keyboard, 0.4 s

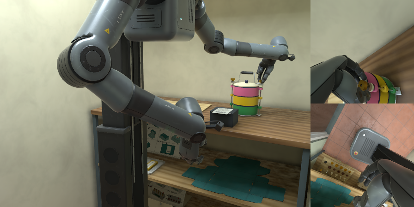R 157 358 879, 46 36 81, -38 91 -18, 35, tips 17 21 124, 26 72 125, 6 73 124, -15 73 121. L 597 196 1488, -29 96 3, -14 -1 -99, 25, tips 17 -26 123, 25 -68 124, 6 -68 124, -13 -41 58. Base. Camera 1244, 0 21 98, 100 1 0

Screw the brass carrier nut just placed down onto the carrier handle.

R> x1 L> w1 q7 x1 ring 0 0 2
